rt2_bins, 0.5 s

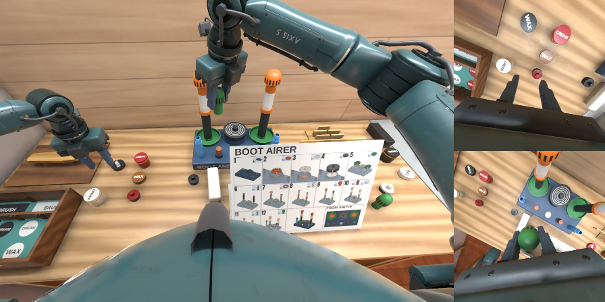R 513 -4 345, 14 13 -98, 66 -75 0, 35. L 459 362 173, 0 1 -100, 20 -98 -1, 42. Base. Head -3 49. Camera 107 -4 613, 65 -4 -76, -6 -100 0

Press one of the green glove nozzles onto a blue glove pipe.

0 160 175 58 129 127 140 187 128 128 128 128 128 128 158 128 128 128 128 128
